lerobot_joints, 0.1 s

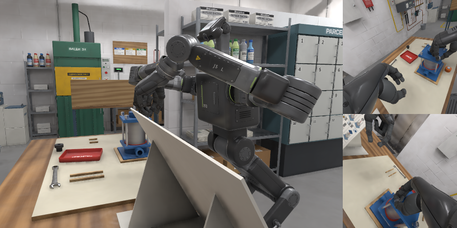R joints 103 18 -79 123 62 -93 82, 393 42 190, 9 2 -100, 93 34 9, 2, tips 14 36 124, 25 52 126, 6 54 125, -10 43 56, -22 42 51. L joints 93 71 -63 108 108 -74 16, 439 250 233, -17 -29 -94, -86 50 0, 18, tips 15 -31 124, 24 -63 126, 6 -64 126, -10 -40 66, -21 -39 59. Torso joints 245. Base. Camera 647 971 343, -35 -92 -16, -93 36 1
{"right_j1.pos": 103.4, "right_j2.pos": 18.3, "right_j3.pos": -78.9, "right_j4.pos": 122.8, "right_j5.pos": 62.1, "right_j6.pos": -92.8, "right_j7.pos": 82.1, "right_grip.pos": 3, "right_thumb_x.pos": 14.2, "right_thumb_y.pos": 35.7, "right_thumb_z.pos": 124.2, "right_index_x.pos": 24.7, "right_index_y.pos": 51.6, "right_index_z.pos": 125.7, "right_middle_x.pos": 5.9, "right_middle_y.pos": 54.5, "right_middle_z.pos": 124.9, "right_ring_x.pos": -9.9, "right_ring_y.pos": 42.6, "right_ring_z.pos": 55.8, "right_little_x.pos": -22.0, "right_little_y.pos": 42.1, "right_little_z.pos": 50.7, "left_j1.pos": 93.1, "left_j2.pos": 70.6, "left_j3.pos": -63.3, "left_j4.pos": 107.6, "left_j5.pos": 108.4, "left_j6.pos": -74.2, "left_j7.pos": 15.8, "left_grip.pos": 18, "left_thumb_x.pos": 15.3, "left_thumb_y.pos": -30.8, "left_thumb_z.pos": 124.1, "left_index_x.pos": 23.9, "left_index_y.pos": -63.3, "left_index_z.pos": 125.5, "left_middle_x.pos": 6.4, "left_middle_y.pos": -63.5, "left_middle_z.pos": 125.6, "left_ring_x.pos": -9.8, "left_ring_y.pos": -40.1, "left_ring_z.pos": 66.1, "left_little_x.pos": -21.1, "left_little_y.pos": -39.5, "left_little_z.pos": 59.2, "t1.pos": 245.1, "forward.pos": 0.0, "left.pos": 0.0, "turn_left.pos": 0.0}

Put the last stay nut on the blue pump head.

{"right_j1.pos": 103.4, "right_j2.pos": 18.4, "right_j3.pos": -78.9, "right_j4.pos": 122.9, "right_j5.pos": 62.1, "right_j6.pos": -92.8, "right_j7.pos": 82.1, "right_grip.pos": 0, "right_thumb_x.pos": 15.8, "right_thumb_y.pos": 43.9, "right_thumb_z.pos": 122.2, "right_index_x.pos": 23.3, "right_index_y.pos": 46.5, "right_index_z.pos": 123.8, "right_middle_x.pos": 5.2, "right_middle_y.pos": 49.5, "right_middle_z.pos": 122.4, "right_ring_x.pos": -10.7, "right_ring_y.pos": 43.4, "right_ring_z.pos": 55.8, "right_little_x.pos": -21.4, "right_little_y.pos": 41.3, "right_little_z.pos": 51.4, "left_j1.pos": 93.1, "left_j2.pos": 70.6, "left_j3.pos": -63.3, "left_j4.pos": 107.6, "left_j5.pos": 108.4, "left_j6.pos": -74.2, "left_j7.pos": 15.8, "left_grip.pos": 19, "left_thumb_x.pos": 15.3, "left_thumb_y.pos": -30.9, "left_thumb_z.pos": 124.1, "left_index_x.pos": 23.9, "left_index_y.pos": -63.3, "left_index_z.pos": 125.5, "left_middle_x.pos": 6.3, "left_middle_y.pos": -63.4, "left_middle_z.pos": 125.7, "left_ring_x.pos": -9.8, "left_ring_y.pos": -40.1, "left_ring_z.pos": 66.2, "left_little_x.pos": -21.7, "left_little_y.pos": -39.5, "left_little_z.pos": 59.7, "t1.pos": 245.1, "forward.pos": 0.1, "left.pos": 0.2, "turn_left.pos": 0.0}
